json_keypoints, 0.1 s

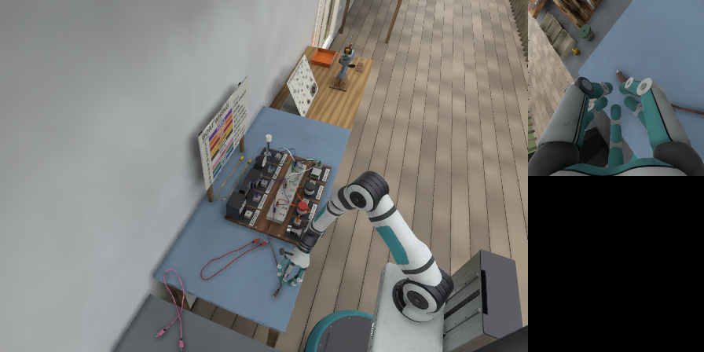R 495 -8 866, 18 70 -69, -18 -67 -72, 28, tips 0 -22 147, 20 -7 147, 13 17 147, -13 18 146, -21 -7 147. Base. Camera 417 582 2196, 22 -62 -76, -93 -38 4
{"arm": {"points": [473.8, -91.2, 949.1, 499.4, 8.4, 882.8, 491.0, -23.7, 848.5], "thumb": [0.0, -22.0, 146.6], "index": [20.5, -6.8, 146.6], "middle": [13.1, 17.2, 146.7], "ring": [-13.2, 17.7, 146.5], "little": [-20.9, -6.9, 146.6]}, "base": [0.0, 0.0, 0.000]}

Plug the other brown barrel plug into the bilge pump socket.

{"arm": {"points": [473.6, -91.3, 935.0, 499.2, 8.3, 868.7, 490.8, -23.7, 834.5], "thumb": [0.0, -21.8, 146.6], "index": [20.3, -6.9, 146.5], "middle": [13.1, 17.0, 146.8], "ring": [-13.1, 17.4, 146.3], "little": [-20.5, -6.3, 146.0]}, "base": [0.0, -0.1, 0.000]}
